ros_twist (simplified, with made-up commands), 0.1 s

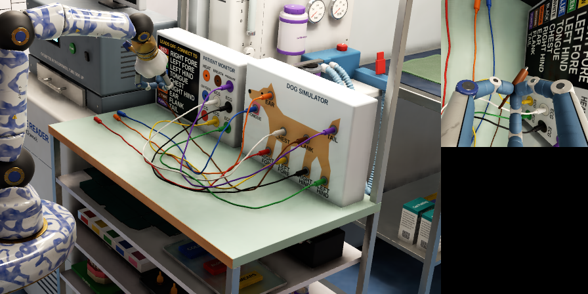R 532 70 160, 48 35 -81, 85 -40 33, 3, tips 0 -10 133, 8 4 131, -7 6 134. Base. Camera -543 -1580 842, 57 72 -40, 80 -60 5

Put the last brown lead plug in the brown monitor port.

twist: {linear: {x: 0.012, y: -0.137, z: 0.060}, angular: {x: 0.02, y: -0.09, z: -0.66}}
gripper: {position: 0.001}
thumb: {thumb_x: 0.000, thumb_y: 0.000, thumb_z: 0.000}
index: {index_x: 0.000, index_y: 0.000, index_z: 0.000}
middle: {middle_x: 0.000, middle_y: 0.000, middle_z: 0.000}
cmd_vel: {linear: {x: 0.000, y: 0.000}, angular: {z: 0.00}}
